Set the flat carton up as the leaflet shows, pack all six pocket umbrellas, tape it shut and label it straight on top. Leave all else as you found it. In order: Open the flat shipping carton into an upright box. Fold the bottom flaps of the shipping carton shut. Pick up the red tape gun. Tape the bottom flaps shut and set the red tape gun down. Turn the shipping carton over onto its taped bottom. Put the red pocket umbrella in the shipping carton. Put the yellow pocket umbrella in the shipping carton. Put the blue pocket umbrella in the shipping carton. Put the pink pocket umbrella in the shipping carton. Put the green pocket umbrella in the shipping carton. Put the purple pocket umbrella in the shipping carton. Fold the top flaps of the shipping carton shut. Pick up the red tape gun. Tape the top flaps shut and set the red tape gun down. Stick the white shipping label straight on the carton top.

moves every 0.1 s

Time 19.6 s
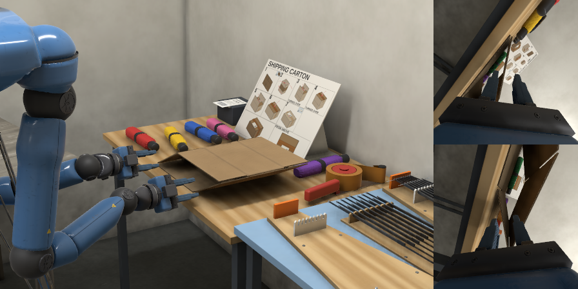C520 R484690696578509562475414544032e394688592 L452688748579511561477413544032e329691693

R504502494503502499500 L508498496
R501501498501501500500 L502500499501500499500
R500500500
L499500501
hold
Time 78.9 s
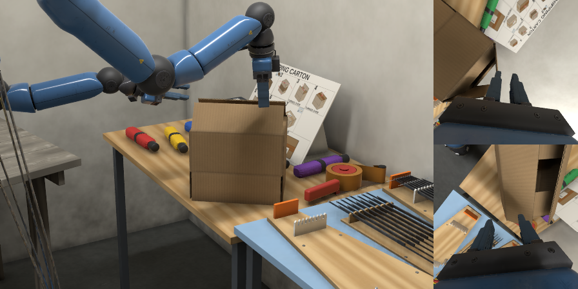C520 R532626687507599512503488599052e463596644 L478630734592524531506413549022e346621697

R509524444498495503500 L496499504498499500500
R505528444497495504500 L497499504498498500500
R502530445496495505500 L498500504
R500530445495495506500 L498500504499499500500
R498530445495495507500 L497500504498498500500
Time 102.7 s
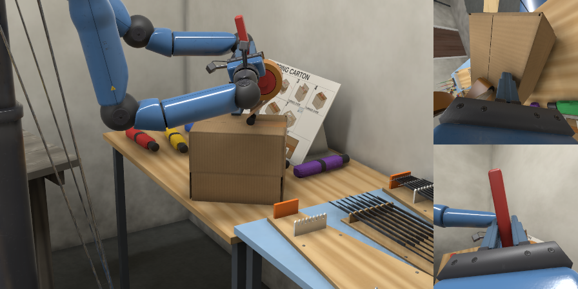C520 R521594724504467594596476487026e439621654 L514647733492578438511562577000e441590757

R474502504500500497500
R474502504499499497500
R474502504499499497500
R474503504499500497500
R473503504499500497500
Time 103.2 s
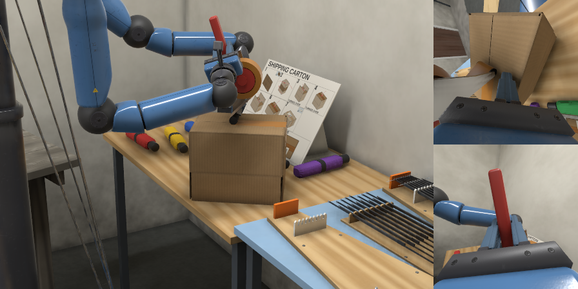C520 R503595726502468595594468487026e425622651 L514647733492578438511562577000e441590757

R473504504499500497500
R474504505500500497500
R474504505499499497500
R474504504499499497500
R474504504499500497500
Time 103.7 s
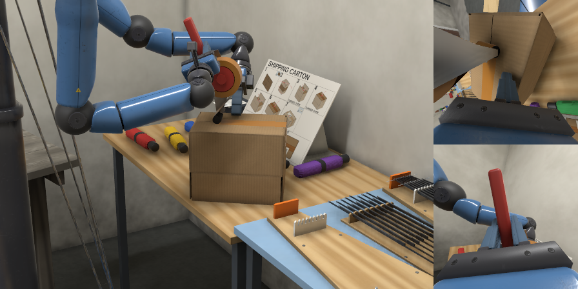C520 R487596728499469595591460488026e413621647 L514647733492578438511562577000e441590757

R474504504499500498500
R474504504499500498500
R474504505499499497500
R474503505499499497500
R475503504499500497500
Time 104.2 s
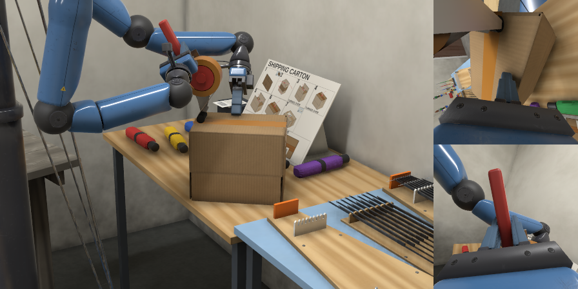C520 R471597730496470595587452489026e402618640 L514647733492578438511562577000e441590757

R475502504499500496500
R476502504499500495500
R477502503499500493500
R479503503499499492500
R480506504499499491500
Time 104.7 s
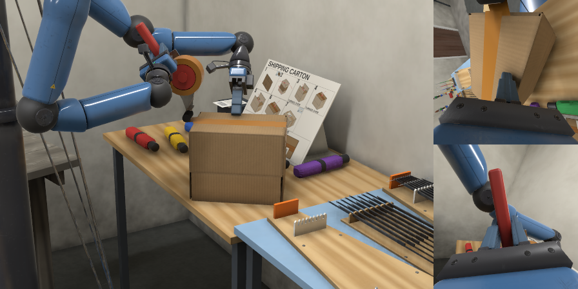C520 R457599732493473596582443490026e395614630 L514647733492578438511562577000e441590757

R481508504499500491500
R482510503499500491500
R484511502499500491500
R486514502499500491500
R488517503499500490500
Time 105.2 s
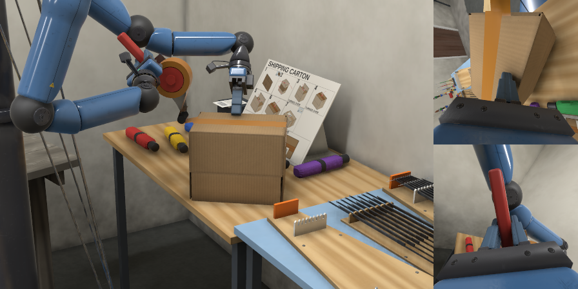C520 R446605733489476596571430491026e395611622 L514647733492578438511562577000e441590757

R489518503499500489500
R490518502498499490500
R494517501498499491500
R499516501499500491500
R505514500499500492500
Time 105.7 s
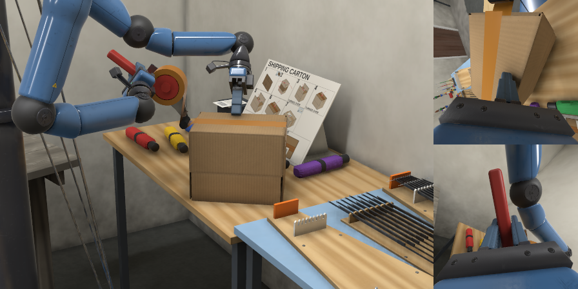C520 R441614734485480597558419492026e396611620 L514647733492578438511562577000e441590757

R509513499499500494500
R509512500499500496500
R506513500499500497500
R504514500
R504513500
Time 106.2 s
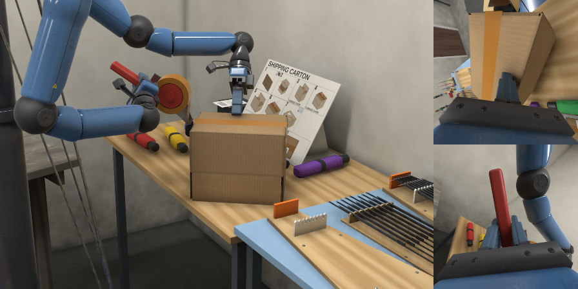C520 R444622734484482597554416493026e396613625 L514647733492578438511562577000e441590757

R506509500500500499500
R510503500500500502500
R515493499501500506500
R521485498502501510500
R525482498502501513500
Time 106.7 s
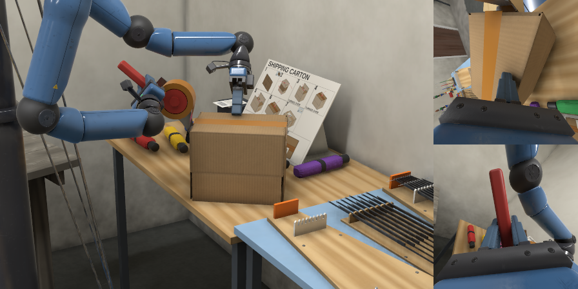C520 R448622733486479597563423492026e397614628 L514647733492578438511562577000e441590757

R526482498502500514500
R524484498502500512500
R520488498502500509500
R514493498501500505500
R508497499
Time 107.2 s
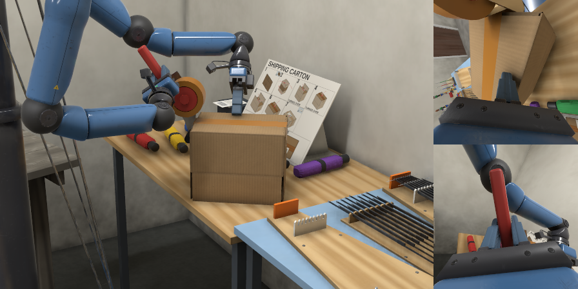C520 R459614732493472596582443490026e398615633 L514647733493578438511562577000e441590757

R505499500
hold
hold
R496498501 L499505501
R488495501 L499500503
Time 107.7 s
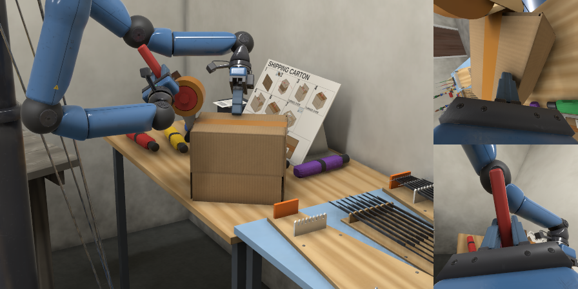C520 R459614732493473596581443490026e397615633 L514647734492578438511562577000e441590757

R480486498 L500492507
R476477493500500497500 L500482510
R479467487499500494500 L499476510
R488462482498499492500 L499477509
R504470483494498489500 L500482508
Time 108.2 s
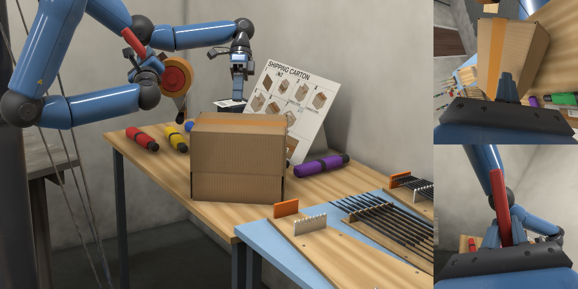C520 R450598725490477597575435492026e387610627 L514637739492579439510562578000e441590759

R520486486489496486500 L501488506
R536507486483496483500 L502494504
R547524484479496482500
R548533477478498483500
R545537469478500483500
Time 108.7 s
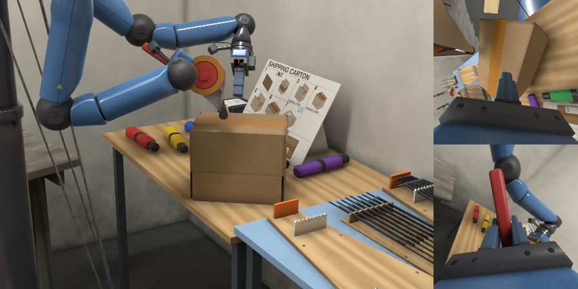C520 R468605717483512598555419519026e401618648 L515635741492579439510562578000e441589760

R540537463479501483500
R537536460480502484500
R537536458480503485500
R536536457480503486500
R535534457481504487500
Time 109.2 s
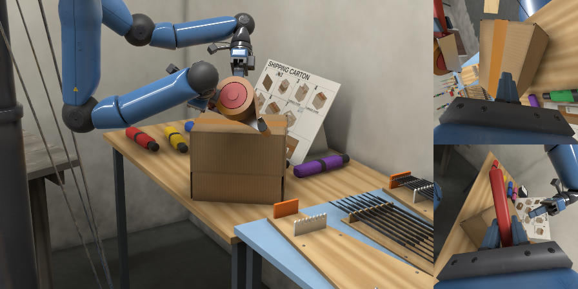C520 R491628692497553585533420551026e416621652 L515635740492579439510562578000e441589759

R532530459483504487500
R523522468487502490500
R514514479491501493500
R507506490 L499499500
hold
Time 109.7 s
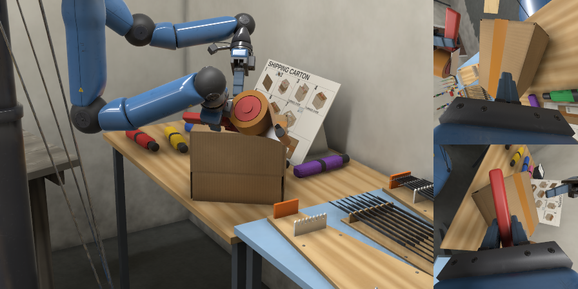C520 R500636680507566575526426563026e421622652 L515635740492579439510562578000e441589759

R500499500
hold
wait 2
R500499500
R500500500
hold
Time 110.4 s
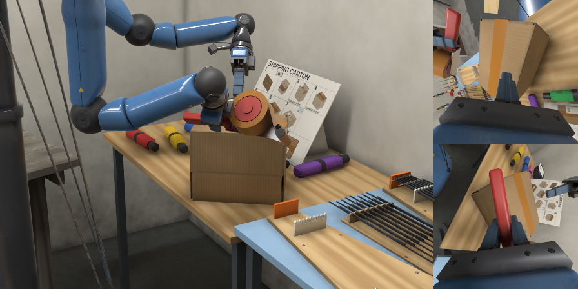C520 R501637680507566575526426563026e422622652 L515635740492579439510562578000e441589759

hold
hold
B501500502
B505498507
B510496515
B516495523
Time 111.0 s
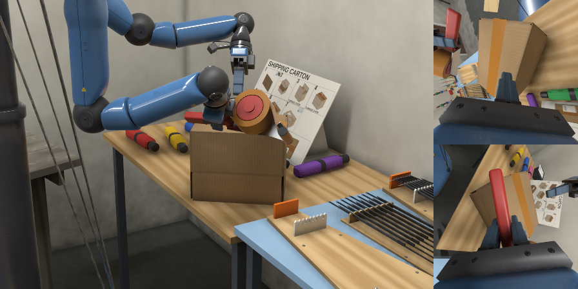C520 R502637683506566575524426563026e425622654 L515634743494579439508561578000e442589761

R503500501499500499500 B521494529
B526493535
B529492540
B531492544
B533491547
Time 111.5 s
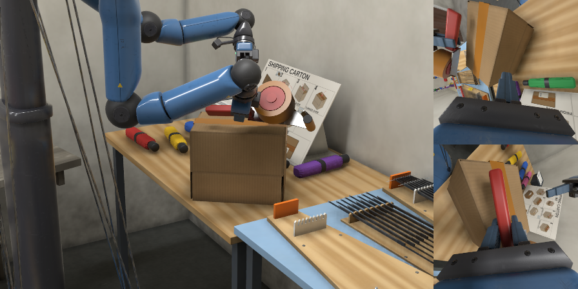C520 R517637705495567574515427566026e444622664 L521635766502579438497562579000e445589773

B534491548
B533491547
B532492546
B530492543
B528492539
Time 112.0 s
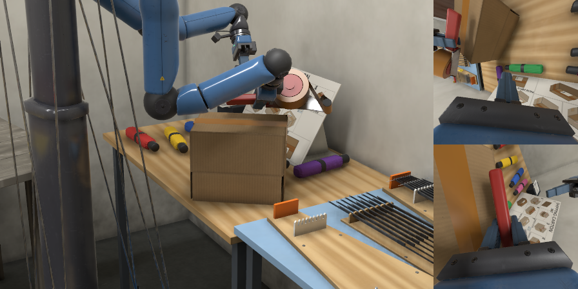C520 R530637735482567572503427568026e465622681 L523635796513579440483562577000e447589789

B524493534
B519495528
B514496521
B509497513
hold
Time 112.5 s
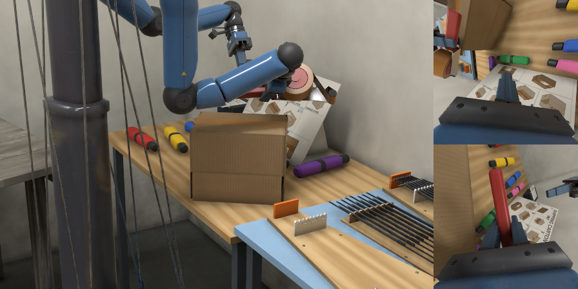C520 R535637752475567570496427568026e475622692 L522635812519579441475562575000e447589797

hold
hold
hold
hold
hold
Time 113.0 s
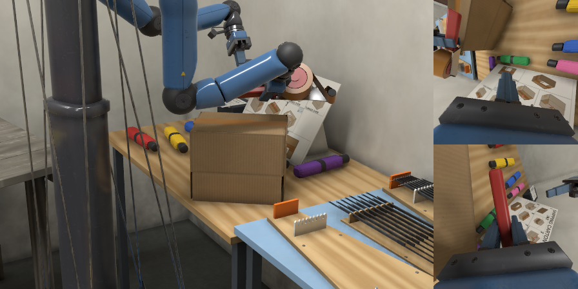C520 R535637751475567570496427568026e475622692 L522635811519579442476562575000e447589797

R509502501499501498500
R520506502497502497500
R535512502494503495500
R548517502491503494500
R555521501489503493500
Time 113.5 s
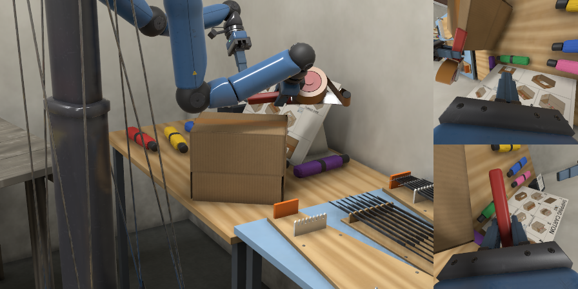C520 R549643753480574565495433574026e487621695 L522635812519579441476562575000e447589797

R558523499488503492500
R556525492486502492500
R552527484484499493500
R541529471483494494500
R529531460481490495500
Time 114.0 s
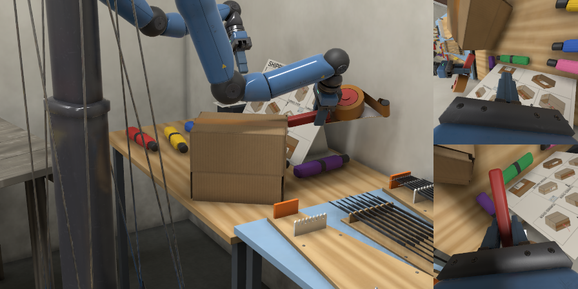C520 R578658746487590541487457590026e509617701 L522635812519579441475562575000e447589797

R515532452480485498500
R506531448480480500500
R500530448480477502500
R498530451480475504500
R498531457483477504500
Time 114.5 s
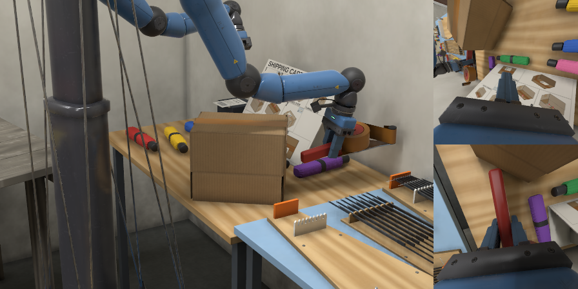C520 R582677719477597498453491588026e518613702 L522635812519579441475562575000e447589797

R498533466486481503500
R498533478491487502500
R498531489496493501500
R499526495
R500520499
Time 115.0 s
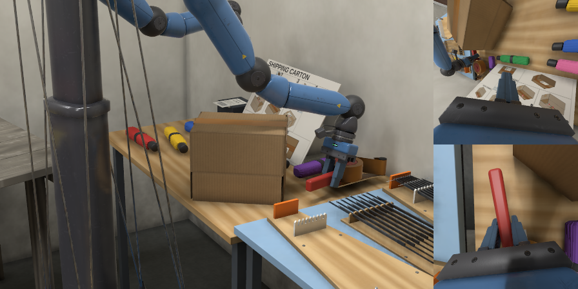C520 R582695708474594477436501577026e525609704 L522635812519579441475562575000e447589797

R500513500
R500508501
R500504501
R500501500
hold
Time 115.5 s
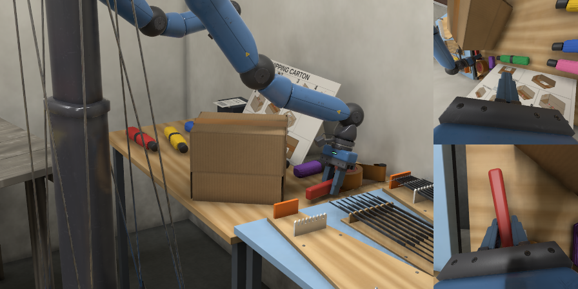C520 R582700708475594478436501577026e527608704 L522635812519579441475562575000e447589797

hold
R499501500500500501524
hold
hold
hold
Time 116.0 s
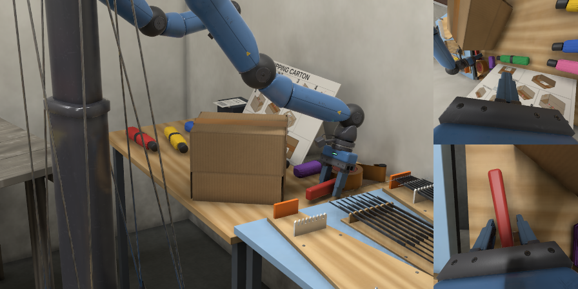C520 R582700708474594479436500577050e528607705 L522635812519579441476562575000e447589797

hold
R500499500
hold
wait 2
R500497500
R500494500
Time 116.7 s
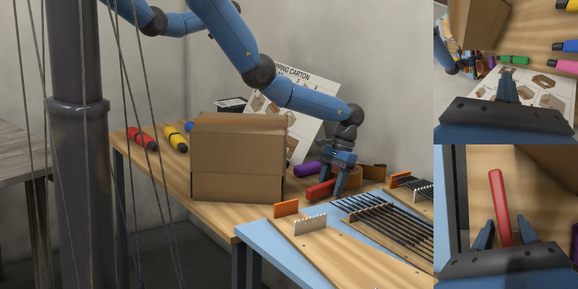C520 R582700708474594478436500577050e528607705 L522635812519579441476562575000e447589797

R500486500
R499476501500500500540 L499500500500500499540
R498468506502498499540 L496501501500501496540
R495464513505497498540 L491503503501503492540
R492465524510494497540 L483507506502506485540
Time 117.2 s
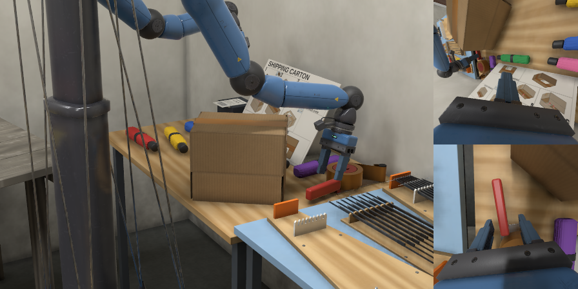C520 R581685711477595481434498575061e519612703 L520636812523578441481562576006e444592797

R489467534514492495533 L476509508503508478540
R487468540517490494500 L471510509503509474540
R485469543519489494500 L469510509503509473540
R483469544519489493500 L468510508504509472540
R481470542519488493500 L468509507505508472530
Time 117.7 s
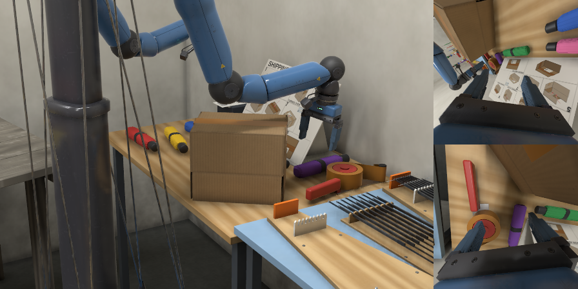C520 R574668733489599509420486558094e505618702 L504641817548564441524556580078e424608792

R478470539520487493500 L467509506505508472500
R476469536521487493500 L466508506505508471500
R473469533520487492500 L466507505505508471500
R470469530520486492500 L465507505505507472500
R470471526519487493500 L466506504505506474500
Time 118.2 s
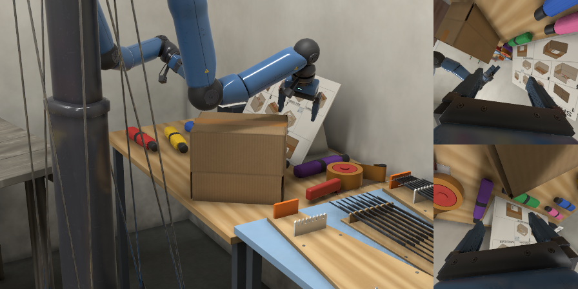C520 R560651752497590543406482530094e490621698 L485645820568538437558524578094e408614787

R472473523517488494500 L469505503505506476500
R479480517513491495500 L478504502504504482500
R486488510509494497500 L487503501503503489500
R494494505505497499500 L494501500502502495500
hold
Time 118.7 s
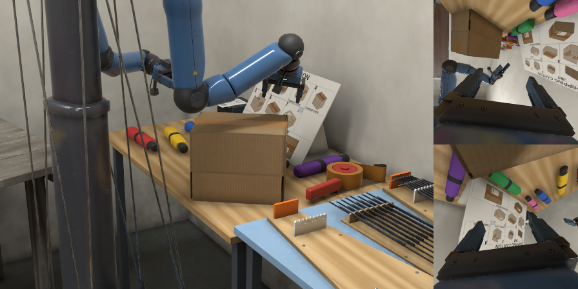C520 R549641760496579561402486512094e483622694 L474647821572521434567500574094e404615788

hold
hold
hold
B499501495
B498503486
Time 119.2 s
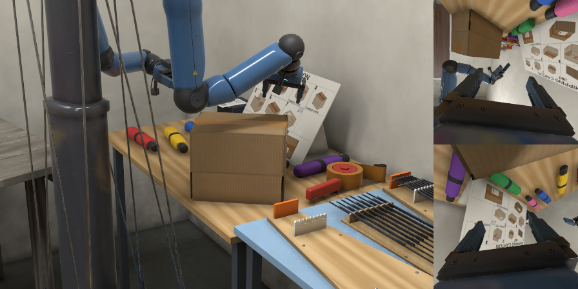C520 R550641758496579561402486513094e482622694 L475647821571521433568500573094e404615788

B497506476
B497508467
B497510458
L499500500 B496511450
B495513442
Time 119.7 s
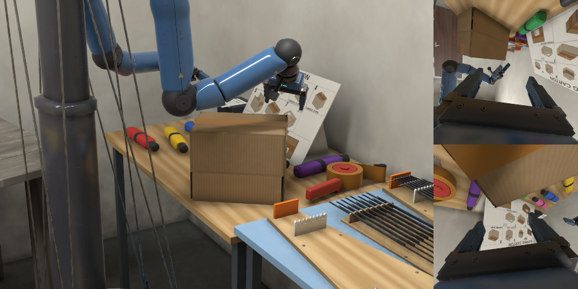C520 R551641742505579561405486526094e475622687 L485647814562521424577500563094e411615791

B495514436
B494516431
B494516428
B494517425
B494518422
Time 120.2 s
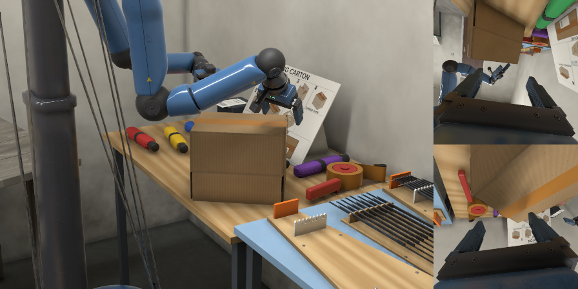C520 R545641706523579557417486553094e459622677 L504647794536521409593500537094e425615795

B494518422
B494517423
B494517426
B494516429
B494515433
